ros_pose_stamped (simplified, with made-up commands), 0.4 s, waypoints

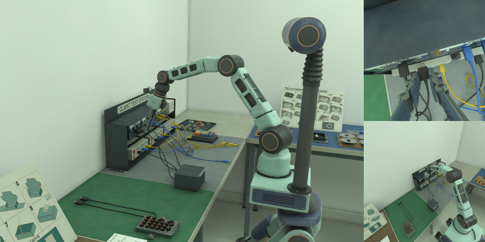R 684 -164 1003, 38 0 -93, 1 -100 0, 20. Base. Camera -61 1463 1536, 31 -91 -27, -94 -33 2
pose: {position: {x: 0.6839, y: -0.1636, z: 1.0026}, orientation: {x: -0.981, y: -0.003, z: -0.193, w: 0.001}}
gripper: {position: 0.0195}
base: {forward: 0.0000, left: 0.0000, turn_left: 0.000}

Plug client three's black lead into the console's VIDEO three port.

pose: {position: {x: 0.6889, y: -0.1634, z: 1.0027}, orientation: {x: -0.981, y: -0.002, z: -0.193, w: 0.003}}
gripper: {position: 0.0000}
base: {forward: 0.0000, left: 0.0002, turn_left: 0.000}
